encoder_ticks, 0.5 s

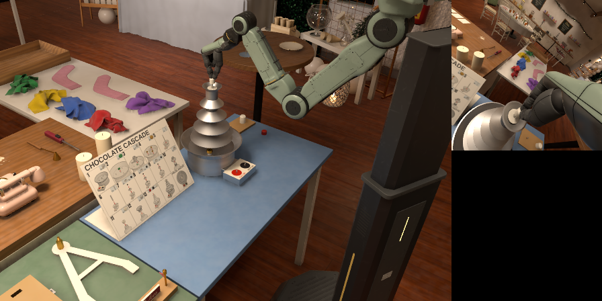R joints -31 31 111 -4 -103 2, 606 316 433, 3 0 -100, 90 43 3, 0, tips 19 45 149, 24 59 149, 8 52 85, -13 49 76. Torso joints 828. Base. Camera -770 996 1113, 73 -40 -56, -46 -89 3
1700,2403,3305,2004,871,2074,0,19,45,149,24,59,149,8,52,85,-13,49,76,828,0,0,2048

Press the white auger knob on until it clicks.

1700,2394,3293,2004,886,2075,0,20,56,146,24,54,148,8,52,84,-13,49,75,828,0,0,2048
